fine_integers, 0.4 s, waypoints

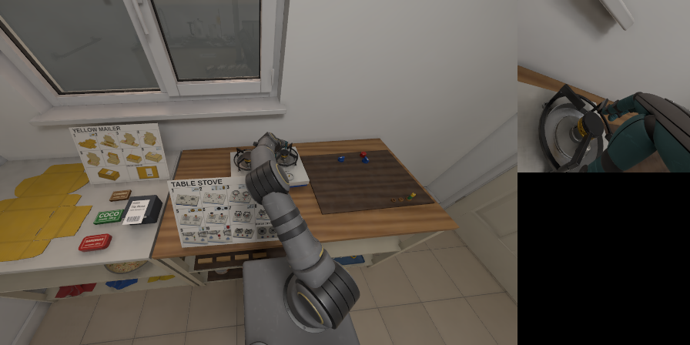R 669 -23 150, 13 -12 -98, 73 -66 18, 81, tips 12 -10 103, 20 88 105, 5 88 106. Base. Head -6 49. Camera 18 151 754, 66 -7 -75, -10 -100 0
66938,-2291,14950,27174,12055,1067,8060,1245,-1005,10330,1979,8763,10483,525,8800,10558,0,0,0,-991,8509

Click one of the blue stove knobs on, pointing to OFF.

67058,-2129,15359,26791,13289,1057,5783,1240,617,10438,1976,7426,10515,537,7489,10513,-5,-23,0,-1001,8500
